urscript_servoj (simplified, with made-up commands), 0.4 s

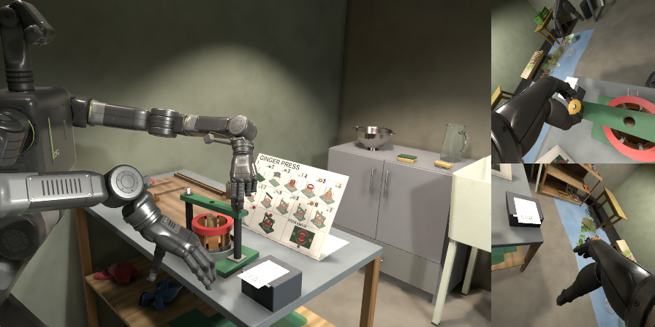R joints 66 89 -76 123 -126 57 -125, 401 -404 990, 0 0 -100, 99 -17 0, 96, tips 15 -12 123, 21 106 124, 4 106 125, -13 107 122, -28 104 102. L joints 80 4 -74 46 104 -73 -60, 554 -57 1004, 0 0 -100, 10 99 0, 25, tips 16 -26 124, 24 -66 125, 6 -67 125, -10 -42 56, -22 -42 51. Torso joints 359. Base. Camera 435 -1117 1434, 13 95 -28, 99 -13 1
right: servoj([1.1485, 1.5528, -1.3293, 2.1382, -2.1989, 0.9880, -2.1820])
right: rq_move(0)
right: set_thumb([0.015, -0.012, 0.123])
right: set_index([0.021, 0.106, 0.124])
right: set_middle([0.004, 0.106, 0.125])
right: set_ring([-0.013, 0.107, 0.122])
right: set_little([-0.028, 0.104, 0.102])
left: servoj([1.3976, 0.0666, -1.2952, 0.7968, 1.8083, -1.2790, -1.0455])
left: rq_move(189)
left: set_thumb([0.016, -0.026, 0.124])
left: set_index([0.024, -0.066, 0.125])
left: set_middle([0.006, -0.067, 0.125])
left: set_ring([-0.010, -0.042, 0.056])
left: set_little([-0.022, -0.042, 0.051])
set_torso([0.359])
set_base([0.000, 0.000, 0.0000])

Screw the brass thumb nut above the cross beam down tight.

right: servoj([1.1496, 1.5519, -1.3283, 2.1382, -2.1972, 0.9898, -2.1827])
left: servoj([1.4476, -0.0382, -1.3567, 0.5649, 1.9430, -1.4047, -1.3342])
left: rq_move(228)
left: set_thumb([0.015, -0.046, 0.118])
left: set_index([0.023, -0.058, 0.123])
left: set_middle([0.006, -0.059, 0.122])
set_base([0.000, 0.000, -0.0002])
